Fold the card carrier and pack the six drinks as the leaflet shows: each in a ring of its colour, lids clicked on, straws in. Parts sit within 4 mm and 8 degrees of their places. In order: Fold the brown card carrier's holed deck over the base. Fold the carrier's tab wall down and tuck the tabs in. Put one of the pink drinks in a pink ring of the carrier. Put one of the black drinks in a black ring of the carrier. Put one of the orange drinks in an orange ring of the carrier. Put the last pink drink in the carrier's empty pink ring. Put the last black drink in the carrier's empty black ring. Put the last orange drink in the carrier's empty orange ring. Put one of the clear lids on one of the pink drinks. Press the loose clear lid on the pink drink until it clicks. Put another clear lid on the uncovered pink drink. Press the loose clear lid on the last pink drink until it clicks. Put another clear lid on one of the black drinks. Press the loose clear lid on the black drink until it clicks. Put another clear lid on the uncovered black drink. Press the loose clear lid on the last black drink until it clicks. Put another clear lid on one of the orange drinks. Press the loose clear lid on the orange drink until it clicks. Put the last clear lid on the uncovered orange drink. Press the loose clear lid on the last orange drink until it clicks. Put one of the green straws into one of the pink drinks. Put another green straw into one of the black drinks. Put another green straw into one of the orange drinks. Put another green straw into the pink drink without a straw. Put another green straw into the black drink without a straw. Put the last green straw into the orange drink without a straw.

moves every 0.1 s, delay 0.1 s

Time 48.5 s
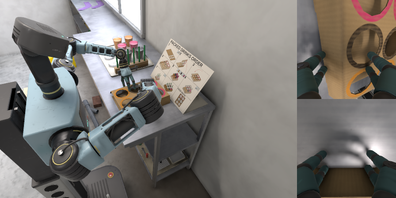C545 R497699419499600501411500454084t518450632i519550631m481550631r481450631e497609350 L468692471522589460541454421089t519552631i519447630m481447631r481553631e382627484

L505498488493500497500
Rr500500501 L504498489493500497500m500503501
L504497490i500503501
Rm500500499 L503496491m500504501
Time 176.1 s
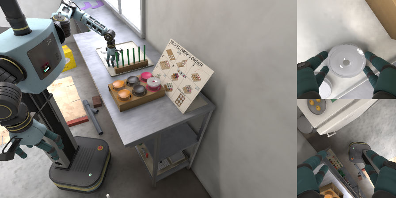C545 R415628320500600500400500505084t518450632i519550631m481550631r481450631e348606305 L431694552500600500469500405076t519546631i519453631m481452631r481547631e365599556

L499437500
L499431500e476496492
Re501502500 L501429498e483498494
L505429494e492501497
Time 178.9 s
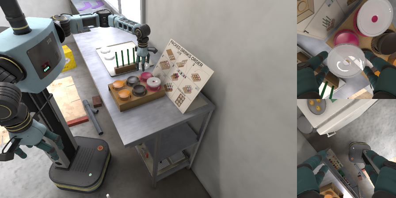C545 R415628320500600501400500505084t518450632i519550631m481550631r481450631e348606305 L491662491500600500469500405076t519546631i519453631m481452631r481547631e429606537

hold
hold
hold
L498500501
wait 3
L506506499e505500495
L512513496e509501490
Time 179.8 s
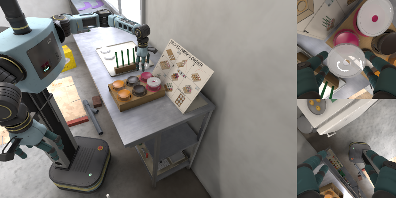C545 R415628320500600501400500505084t518450632i519550631m481550631r481450631e348606305 L491662491500600500469500405076t519546631i519453631m481452631r481547631e429606537

L516523495
L516529494
L511529496
L505524498
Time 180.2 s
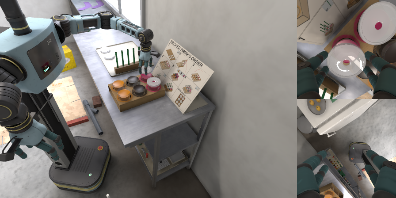C545 R415628320500600501400500505084t518450632i519550631m481550631r481450631e348606305 L496670489499600500469500405076t519546631i519453631m481452631r481547631e433608532

L501515500
hold
hold
hold
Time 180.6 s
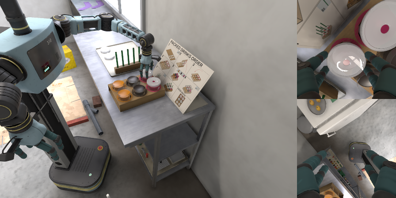C545 R415628320500600501400500505084t518450632i519550631m481550631r481450631e348606305 L496674489500600500469500405076t519546631i519453631m481452631r481547631e433610531

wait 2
Lt500497500i500504500m500504500r500496500
Lt500499500i500501500m500501500r500499500
L499500501500501500500t500501500i500499500m500499500r500501500
L499499501t500503500i500497500m500497500r500503500
L499494501t500504500i500497500m500497500r500504500
L499487501t500503500m500497500r500503500
L499482500t500503500i500499500m500499500r500501500
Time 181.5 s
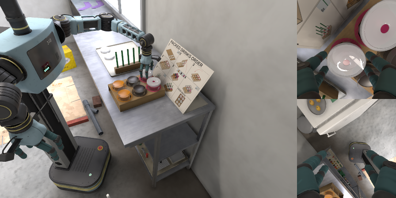C545 R415628320500600501400500505084t518450632i519550631m481550631r481450631e348606305 L496674489500600500469500405083t519549631i519450631m481450631r481550631e433609532

L499482500
L499486500t500501500m500501500
L499492501
hold
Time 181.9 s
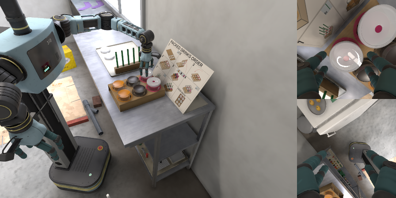C545 R415628320500600501400500505084t518450632i519550631m481550631r481450631e348606305 L496669489500600500469500405085t519551631i519450631m481449631r481550631e433608532

hold
hold
Lt500493500i500505500m500505500r500494500
Lt500487500i500512500m500511500r500488500
Lt500487500m500511500r500488500
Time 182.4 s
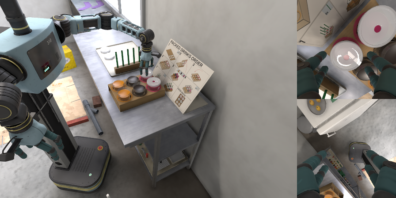C545 R415628320500600501400500505084t518450632i519550631m481550631r481450631e348606305 L496668489500600500469500405080t519548631i519452631m481451631r481548631e433608532

Lt500487500i500511500m500511500r500488500
Lt500488500i500511500m500511500r500488500
Lt500488500i500512500m500512500r500488500
Lt500495500i500511500m500512500r500489500
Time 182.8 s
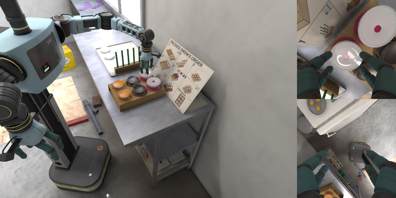C545 R415628320500600501400500505084t518450632i519550631m481550631r481450631e348606305 L496668489500600500469500405050t519531631i519465631m481465631r481534631e433608532

Lt500496500i500505500m500505500r500495500
Li500504500m500505500r500496500
Lt500490498i500514496m500514496r500486496
L499500501t500499500i500503499m500503499r500498499
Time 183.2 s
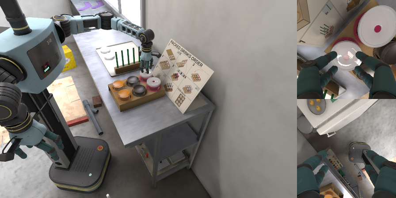C545 R415628320500600501400500505084t518450632i519550631m481550631r481450631e348606305 L496668489500600500469500405036t519526631i519473631m481473631r481526631e433608532

L499505501r500501500
L499510501i500495501m500495501
L499514500i500497501m500497501
L499514500
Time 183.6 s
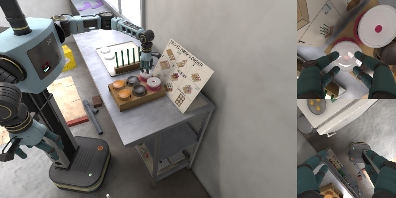C545 R415628320500600501400500505084t518450632i519550631m481550631r481450631e348606305 L496670489500600500469500405033t519525631i519476630m481476630r481524631e433609532

L499514500
L499513500
L499514501
L499513501
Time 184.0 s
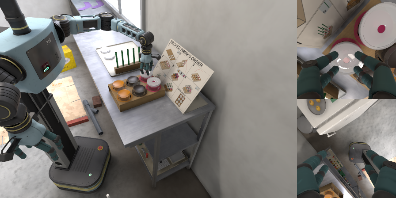C545 R414628320500600501400500505084t518450632i519550631m481550631r481450631e348606305 L496672489501600500469500405034t519524631i519475631m481474631r481524630e433609531

L500506502r500502501
L500499502t499502501m500501501
L500492502
L499486502i500500501
